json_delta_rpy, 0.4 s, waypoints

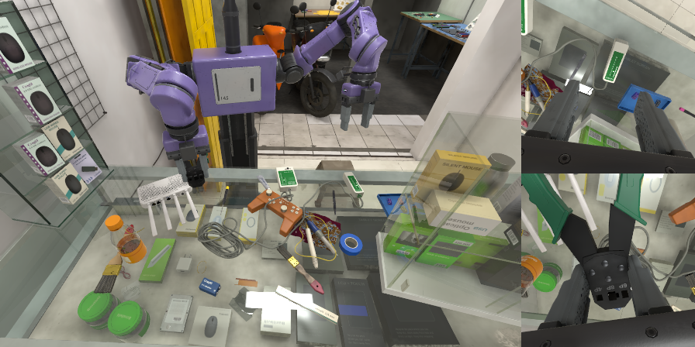R 641 -170 1203, -1 0 -100, -11 99 0, 42. L 531 320 1225, 18 1 -98, -4 100 0, 60. Base. Camera 1117 -86 1608, -73 13 -67, 19 98 -1

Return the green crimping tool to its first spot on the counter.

{"right": {"position": {"x": 16.5, "y": -8.1, "z": 5.3}, "rotation": {"roll": -0.5, "pitch": -0.5, "yaw": -6.6}, "grip": 0.34}, "left": {"position": {"x": -0.3, "y": 0.3, "z": 0.1}}, "base": {"forward": -0.1, "left": 0.0, "turn_left": 0.0}}
